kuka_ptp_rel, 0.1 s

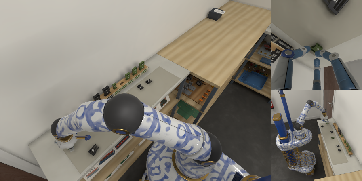R joints -44 43 -11 92 6 29 -77, 544 325 47, 27 10 -96, -32 95 1, 23, tips 0 -29 147, 2 1 143, -24 14 146. Torso joints 508. Base. Camera 101 283 793, 45 -45 -77, -73 -69 -2

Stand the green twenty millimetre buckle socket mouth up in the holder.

PTP_REL {A1 -0.37, A2 1.33, A3 0.23, A4 -1.83, A5 -1.64, A6 2.06, A7 -1.55}
GRIP(23.3)
